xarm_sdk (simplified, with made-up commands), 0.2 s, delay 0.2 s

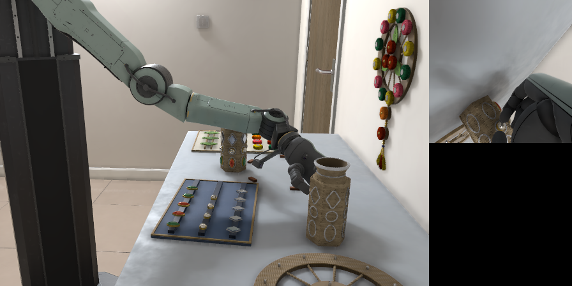R 692 423 72, 75 -65 -12, 53 71 -46, 6, tips 22 38 128, 24 74 130, 8 52 90, -13 49 80. Camera 1261 -188 431, -82 50 -29, 52 85 1
arm.set_servo_cartesian([691.8, 422.6, 72.0, -104.6, 61.4, -143.6])
arm.set_gripper_position(46)
arm.move_thumb(22.2, 38.0, 128.3)
arm.move_index(24.0, 74.4, 130.1)
arm.move_middle(7.9, 52.2, 89.7)
arm.move_ring(-13.5, 48.8, 79.7)

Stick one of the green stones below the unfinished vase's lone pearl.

arm.set_servo_cartesian([665.1, 403.9, 77.6, -132.9, 66.9, -179.7])
arm.move_thumb(22.8, 37.9, 128.4)
arm.move_index(23.4, 73.5, 130.9)
arm.move_middle(7.9, 52.0, 90.0)
arm.move_ring(-13.6, 49.2, 79.1)
